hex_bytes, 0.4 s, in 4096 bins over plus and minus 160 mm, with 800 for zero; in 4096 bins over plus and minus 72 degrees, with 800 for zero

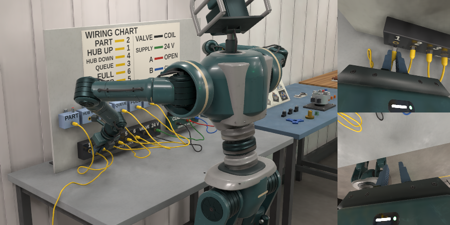R 218 446 1959, 19 97 -18, 67 0 74, 28. L -307 647 1796, -50 75 44, 66 0 75, 12. Base. Camera 723, 0 26 97, 100 1 0

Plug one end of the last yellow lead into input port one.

800800800800800800BFE8547F483B7ED80480FFFF800800800
